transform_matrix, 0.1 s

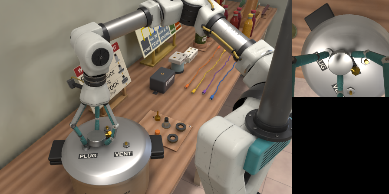R 396 175 227, 1 11 -99, -7 -99 -11, 61, tips 0 -37 199, 32 18 199, -32 18 199. Camera -148 408 822, 62 -49 -61, -62 -78 0
matrix: 0.998 -0.067 0.009 0.396 -0.068 -0.992 0.111 0.175 0.002 -0.111 -0.994 0.227; gripper: 0.061; thumb: 0.000 -0.037 0.199; index: 0.032 0.018 0.199; middle: -0.032 0.018 0.199

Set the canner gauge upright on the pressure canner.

matrix: 0.998 -0.068 0.009 0.396 -0.069 -0.991 0.111 0.173 0.002 -0.111 -0.994 0.229; gripper: 0.058; thumb: 0.000 -0.036 0.199; index: 0.031 0.018 0.199; middle: -0.031 0.018 0.199
